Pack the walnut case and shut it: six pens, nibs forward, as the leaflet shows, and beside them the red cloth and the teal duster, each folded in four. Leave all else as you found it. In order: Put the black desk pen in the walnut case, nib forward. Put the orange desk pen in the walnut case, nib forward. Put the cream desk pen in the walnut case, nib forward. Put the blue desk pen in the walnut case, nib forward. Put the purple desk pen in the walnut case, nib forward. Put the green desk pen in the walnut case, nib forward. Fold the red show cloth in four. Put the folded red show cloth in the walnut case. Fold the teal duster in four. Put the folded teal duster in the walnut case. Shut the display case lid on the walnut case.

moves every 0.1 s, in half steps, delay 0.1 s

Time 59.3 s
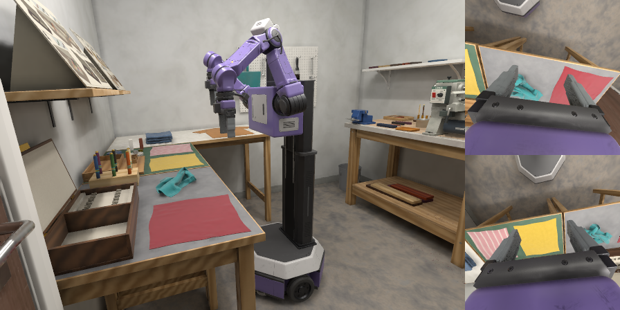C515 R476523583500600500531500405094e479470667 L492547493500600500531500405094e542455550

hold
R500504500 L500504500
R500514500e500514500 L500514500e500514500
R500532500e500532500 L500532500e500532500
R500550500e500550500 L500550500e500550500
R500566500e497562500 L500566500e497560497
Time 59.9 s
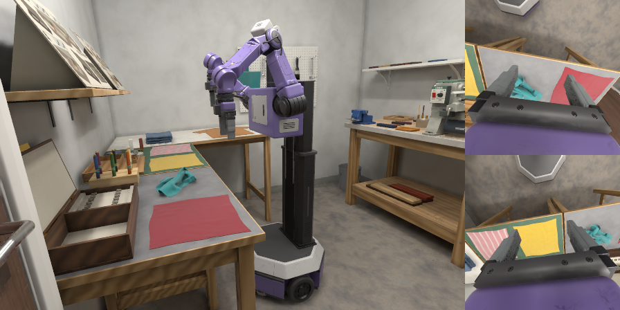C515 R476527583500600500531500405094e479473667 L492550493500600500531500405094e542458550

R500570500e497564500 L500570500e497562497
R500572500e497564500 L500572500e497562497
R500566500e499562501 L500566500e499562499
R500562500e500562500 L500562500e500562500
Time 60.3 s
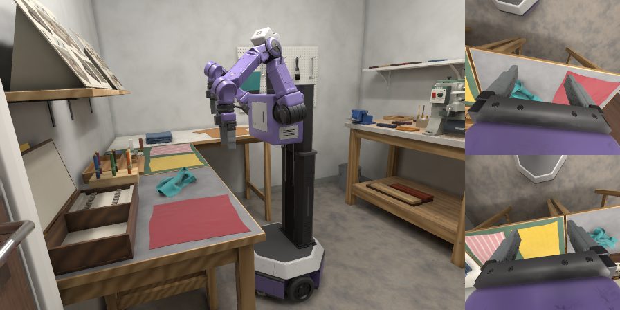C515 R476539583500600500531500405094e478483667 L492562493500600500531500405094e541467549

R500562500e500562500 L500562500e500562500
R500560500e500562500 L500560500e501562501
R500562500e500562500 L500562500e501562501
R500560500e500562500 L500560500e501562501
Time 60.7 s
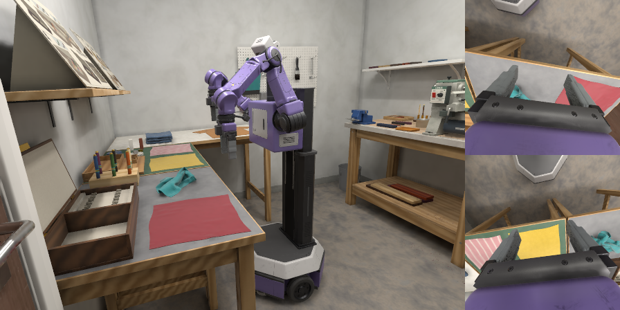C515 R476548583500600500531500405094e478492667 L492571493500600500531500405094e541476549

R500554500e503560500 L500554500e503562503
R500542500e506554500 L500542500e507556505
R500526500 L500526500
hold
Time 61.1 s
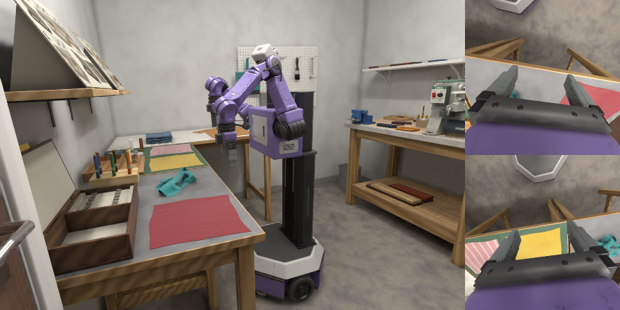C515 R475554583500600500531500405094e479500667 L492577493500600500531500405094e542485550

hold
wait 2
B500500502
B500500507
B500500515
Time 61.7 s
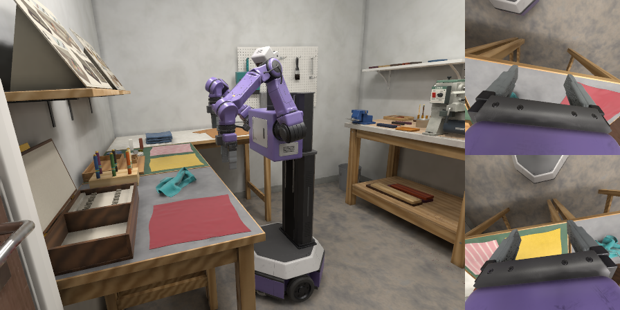C515 R476554583500600500531500405094e478501667 L492577493500600500531500405094e542486550

B500500525
L501502499 B500500533
R501500499 B500500541
B500500549
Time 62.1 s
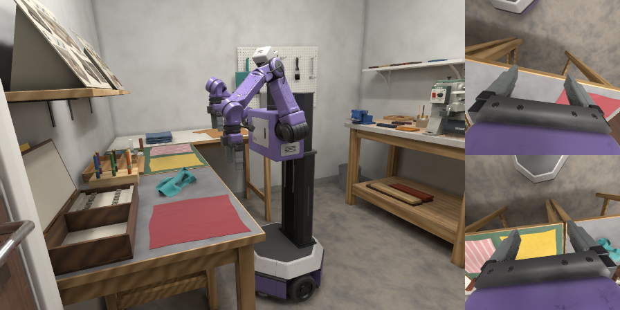C515 R477554577500600500538500407094e473501660 L500577488500600500538500407094e546486548

R501500499 L503500500 B500500556
B500500563
B500500568
L501500499 B500500574
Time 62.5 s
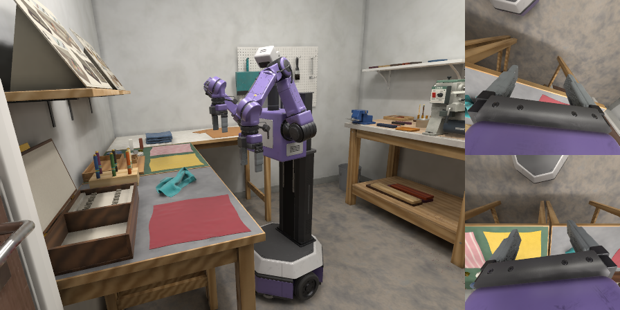C515 R483554562500600500554500416094e465501644 L522578479500600500554500416094e556486546

R501500499 L501500499 B500500579
B500500583
B500500586
B500500589
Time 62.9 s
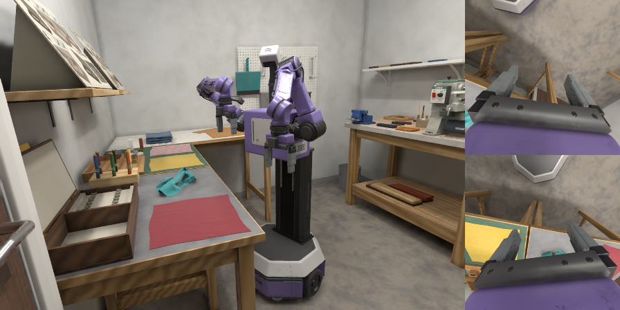C515 R495554545500600500572500430094e458501620 L551578472500600500571500430094e569485546

B500500591
L501500501 B500500592
B500500591
B500500591
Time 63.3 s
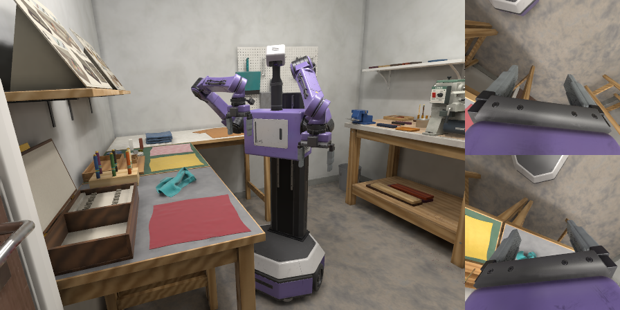C515 R509554531500600500585500447094e457501594 L580578473500600500585500447094e583485549

B500500589
B500500587
B500500583
B500500580
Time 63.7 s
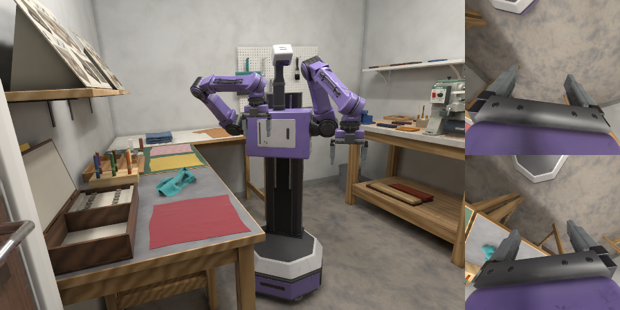C515 R528554520500600500595500470094e462501568 L611578481500600500595500470094e595485555

B500500575
B500500569
B500500563
B500500556
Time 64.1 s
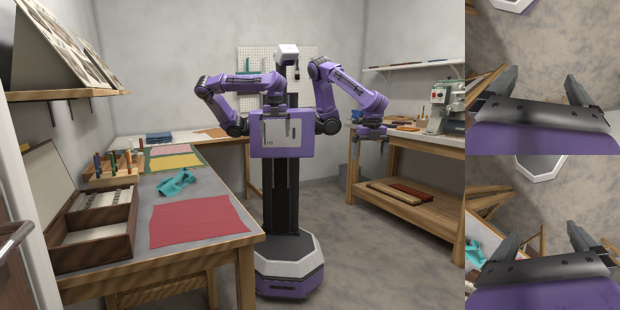C515 R545554514500600500599500490094e471501549 L634578493500600500599500490094e604485562

L499500499 B500500549
R499500501 B500500541
B500500534
L497500500 B500500526
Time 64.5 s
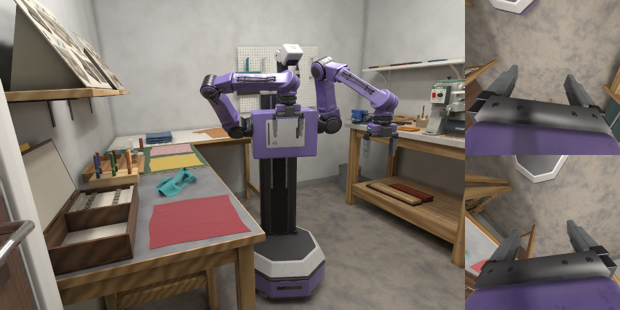C515 R558554513500600500600500504094e478501539 L649578504500600500600500504094e608485567

R497500500 L497498500 B500500517
L496498498
hold
hold
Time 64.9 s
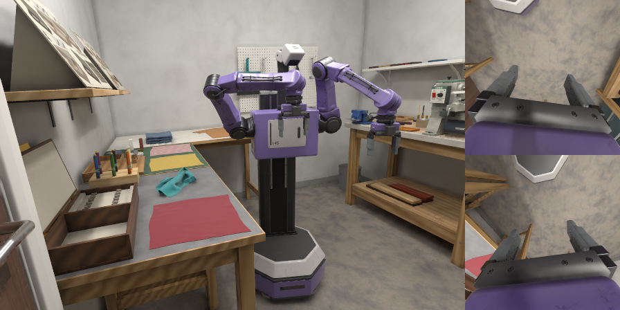C515 R561554513500600500600500507094e480501536 L652577506500600500600500507094e609486569

hold
hold
hold
hold
R499502496497502500500
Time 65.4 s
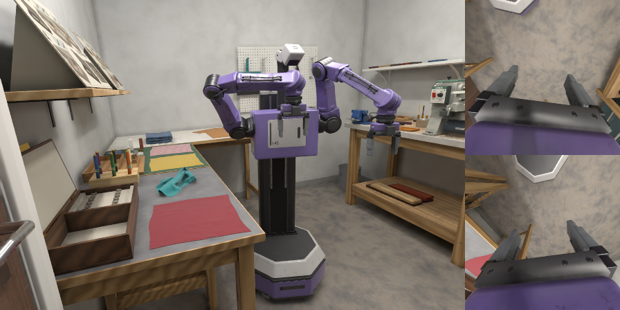C515 R560554512500600500600500507094e480501536 L652577506500600500600500507094e609486569

R498504486493506498500
R497508470486512497500
R495510453478518493500e486508497
R491512437471524492500e480512496
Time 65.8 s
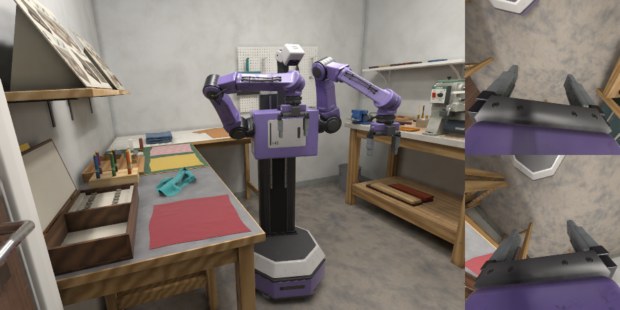C515 R560555509501600494600499502094e479501536 L652577506500600500600500507094e609486568

R491510419461530487500e475516496
R491506405454534482500e472518499
R492498391444536475500e467520500
R495482377436538466500e462522503
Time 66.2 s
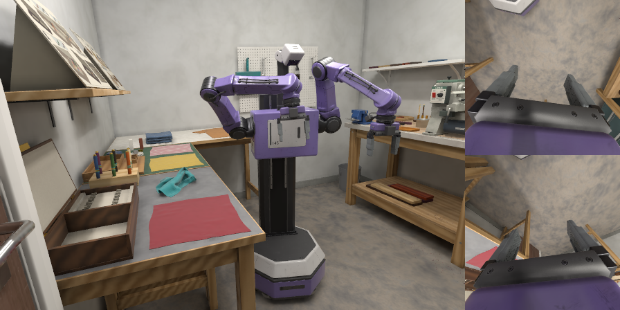C515 R559557494507595469598488486094e475504536 L652578506500600500600500507094e609486568

R497462367428536457500
R503434361420532446500
R509400362412522437500e447520519
R517362376406510427500e444518527
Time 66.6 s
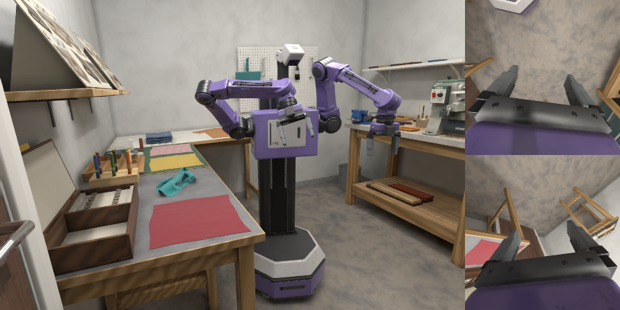C515 R559547474522571433588456481094e469507537 L652577506500600500600500507094e609486569

R523328400401492422500e439516537
R529306443403472424500e437518544
R536302492408452432500e436522548
R541320541417436445500e436524551
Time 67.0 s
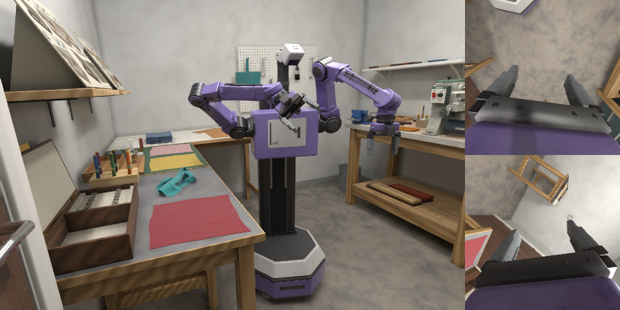C515 R563524464545526415567427513094e460509542 L652578506500600500600500507094e609485568

R542356587429422462500e437528552
R539406619443414482500e438532551
R529464639459414505500e440538550
R515524641472420529500
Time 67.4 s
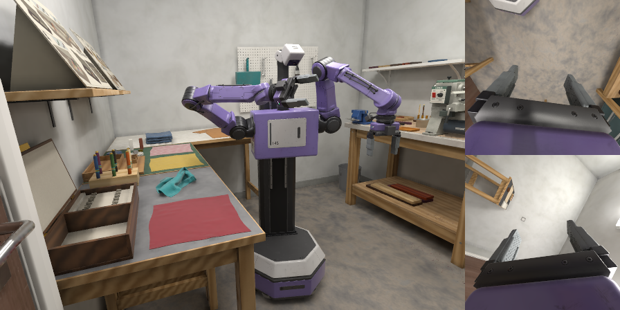C515 R569505478577491437540430559094e451513550 L652577506500600500600500507094e609485568

R496578629485432549500e446546547
R473616604494448565500e451548545
R449646574502466577500e454548542
R421666538505490585500e459550541
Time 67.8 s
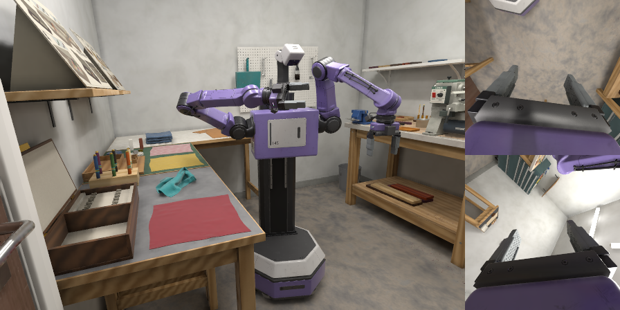C515 R567518495593510464535445576094e443520556 L652578506500600500600500507094e609486569

R394664502506510587500e463548537
R375652476505528582500e467548533
R360628454501544575500e473546530
R353604440497554568500e476542527
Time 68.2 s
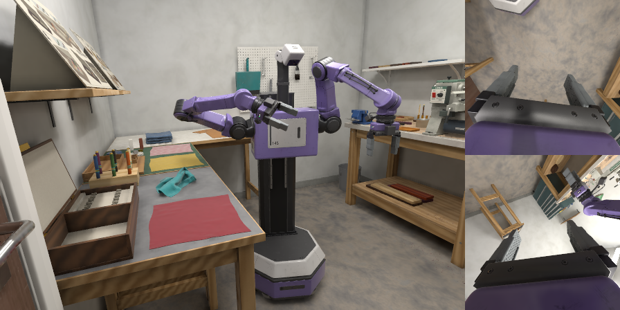C515 R551541495578547459560462571094e438527562 L652577506500600500600500507094e609485569

R351576433490560558500e481538523
R354552433488562549500e485532519
R364528437484562539500e487532515
R378512447482558530500
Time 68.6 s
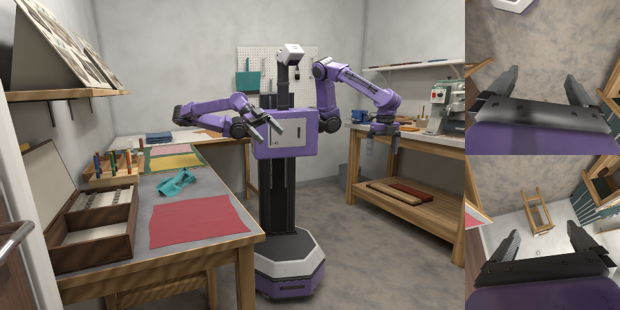C515 R530551485548561437585485550094e435533565 L652577506500600500600500507094e609485569

R394500456482552522500
R414494465484542518500
R435492476487532512500
R455492484491522508500
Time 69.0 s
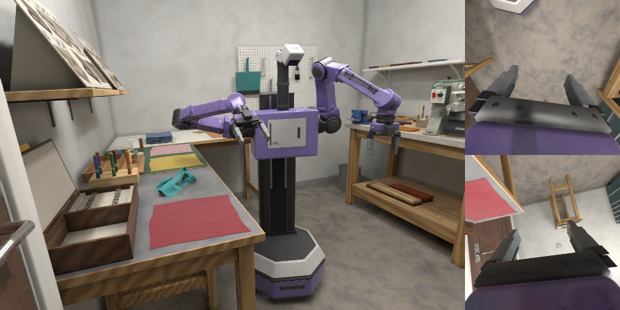C515 R516551479525559423596498529094e434537566 L652577506500600500600500507094e609486569

hold
hold
hold
hold
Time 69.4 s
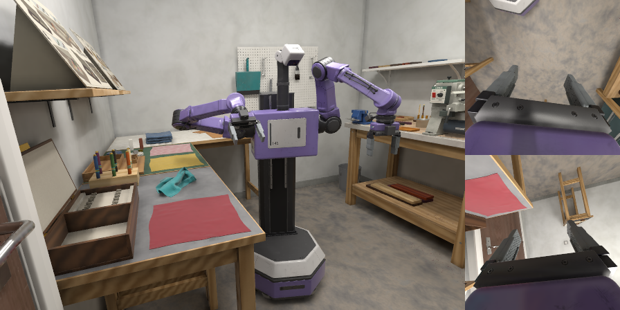C515 R513550478520558421597500524094e434537567 L652577506500600500600500507094e609486569

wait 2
L497504497501502499500
L493510493502506496500e506498495
L486518488506512492500e510498491
L478526479506518489500e516498488
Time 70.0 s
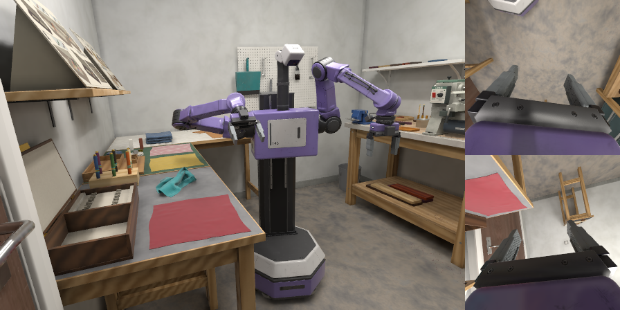C515 R513550478520558421597500524094e434537567 L651579505502600501600498504094e609486568

L469532469506524483500e521500484
L456538458504530480500e523502481
L440540444500538479500e529502479
L418542429492546480500e532504476
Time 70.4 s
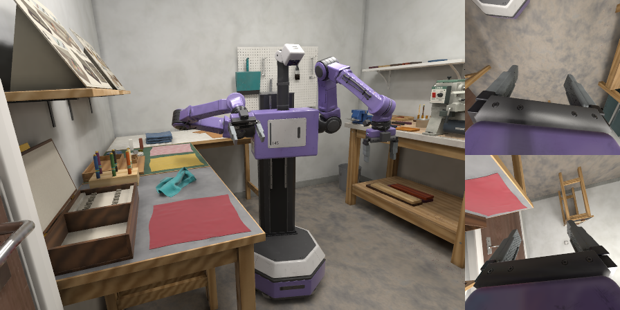C515 R513550478520558421597500524094e434537567 L644585499512599503599488488094e613486565

L393538413484554482500e537504472
L361530399474560489500e541506471
L325516392465566497500e545506469
L299502399459566505500e549508471
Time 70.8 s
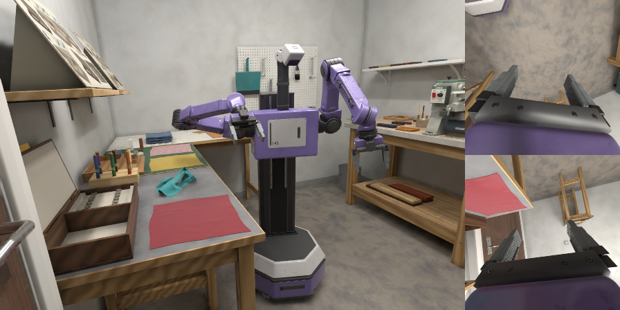C515 R513550478520558421597500524094e434537567 L628589487518598490591479465094e618487561

L306496431460556510500e558508474
L333498472467544508500e568508476
L364500508474526510500e577510478
L388502535477510513500e584514480
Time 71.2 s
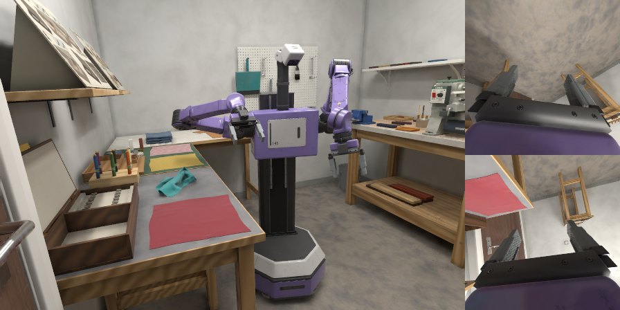C515 R513550478520558421597500524094e434537567 L600589480509594468580474446094e626488557

L406498548478496520500e587516483
L416490553476488524500e590520485
L419474550472484531500e587522488
L420460543469482537500e585526490
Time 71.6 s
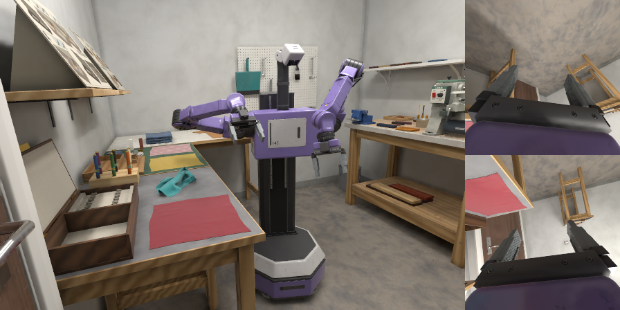C515 R513550478520558421597500524094e434537567 L587588487501590457585477453094e639490555

L419444536465482545500e584528494
L422430531464482549500e579530495
L424418526464482555500e575532496
L428408525465484559500e571532500
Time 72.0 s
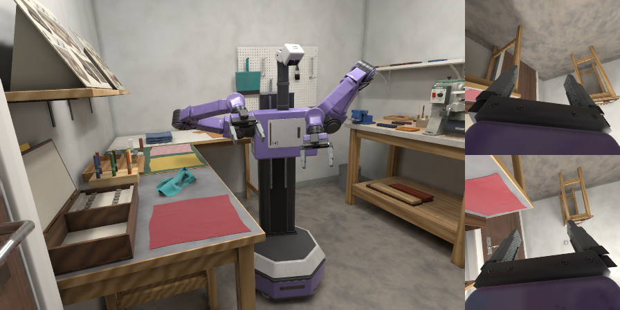C515 R513550478520558421597500524094e434537567 L575578492485579441593491465094e651494554

L435404524466486561500e565530503
L442402523469490561500e558530504
L451404523472492558500e551528505
L459412524476494554500e545526505
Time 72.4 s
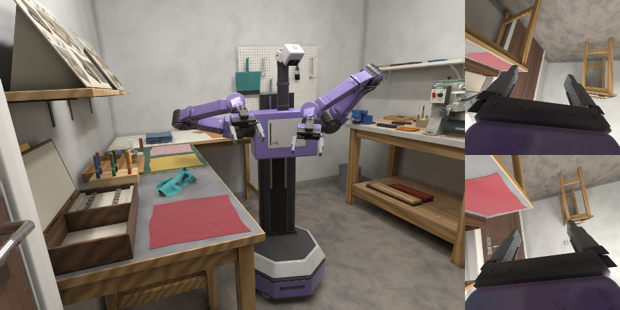C515 R513550478520558421597500524094e434537567 L568566495469563429594512469094e659499554

L468420521481496547500e537522504
L475434520484498539500e531518504
L481448515487498531500
L488466511492500521500
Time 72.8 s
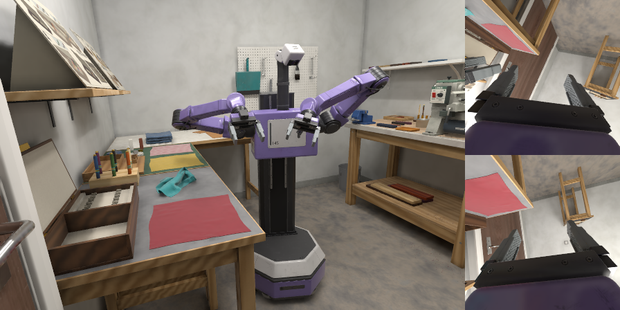C515 R513550478520558421597500524094e434537567 L563555498458548423591529469094e664501555

L494480505495500513500
L497490503
hold
hold
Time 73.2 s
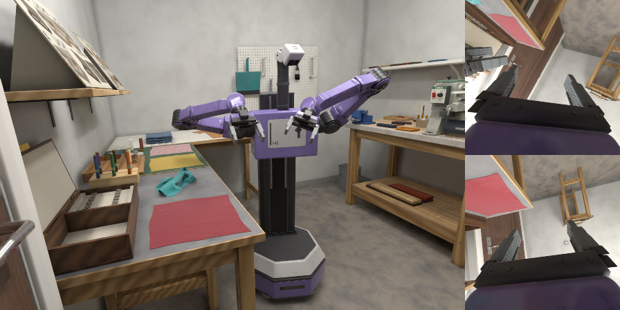C515 R513550478520558421597500524094e434537567 L562552499456544422589534469094e665502556

hold
hold
B506500500
B516500498
B530500496
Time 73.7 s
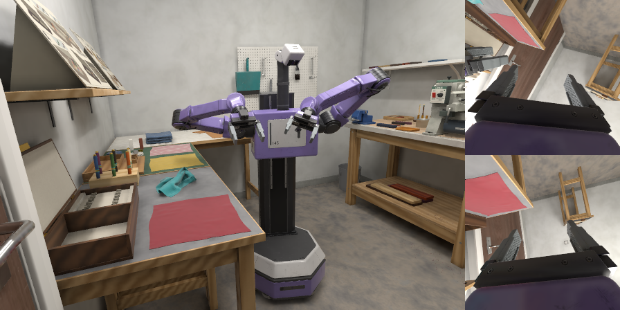C515 R513550475520557420597500524094e434537564 L562552496456544422589533468094e666502553

R500504492500500500500 B543500495
B554500494
B562500492
B567499491
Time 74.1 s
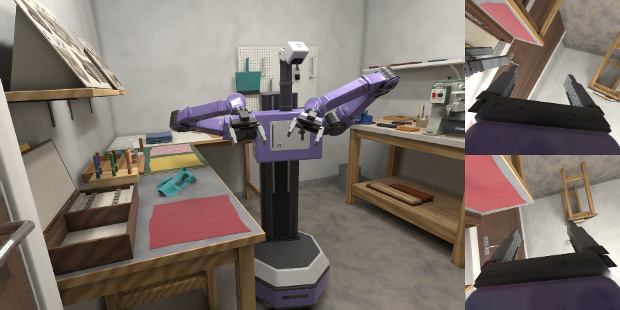C515 R512550454518557420597500522094e434537547 L562552473454544423588534467094e666502532

B570499491
B570499492
B567500493
B561500493
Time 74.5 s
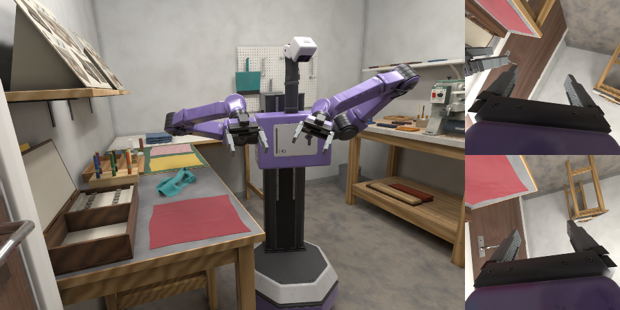C515 R510550430517557420598500520094e435537522 L561552449453545424588534465094e666502502

B553500494
B543500494
B531500496
B517500497
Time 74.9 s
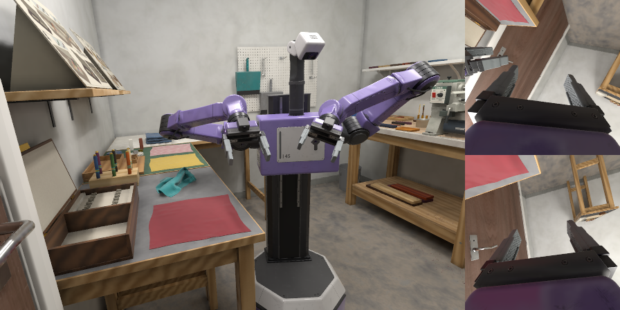C515 R509550412516558420598500519094e435537506 L559552430452545425587534464094e665502482

B506500497
B502500493
B504500486
B507500476
